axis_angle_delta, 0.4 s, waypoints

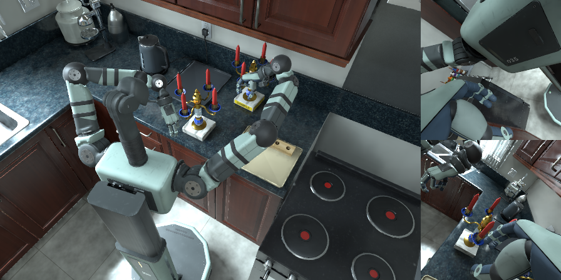R 452 -278 400, -22 13 -97, 42 91 3, 36, tips 12 15 105, 19 63 106, 6 64 105, -8 33 55. L 280 -14 273, 0 -1 -100, 68 73 0, 44, tips 13 -11 105, 20 -68 105, 5 -67 105, -8 -34 55. Base. Camera -417 -447 1212, 58 21 -78, 33 -94 -1

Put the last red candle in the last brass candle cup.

done
